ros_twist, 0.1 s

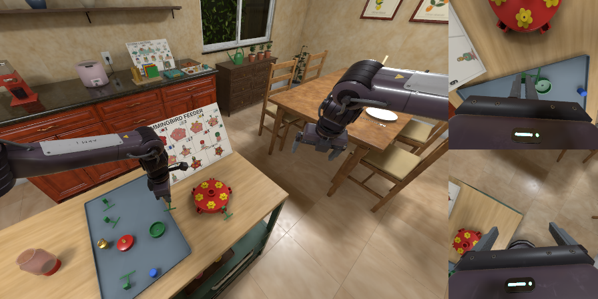R 549 -341 283, 27 -11 -96, -39 -92 -1, 110. L 528 188 101, 0 0 -100, -98 -22 0, 8. Base. Camera 140 -7 681, 75 -5 -66, -7 -100 0

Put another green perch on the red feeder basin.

right_twist: {linear: {x: 0.000, y: 0.000, z: 0.000}, angular: {x: 0.00, y: 0.00, z: 0.00}}
right_gripper: {position: 0.110}
left_twist: {linear: {x: -0.029, y: -0.199, z: 0.001}, angular: {x: 0.01, y: 0.00, z: -1.53}}
left_gripper: {position: 0.006}
cmd_vel: {linear: {x: 0.000, y: 0.000}, angular: {z: 0.00}}
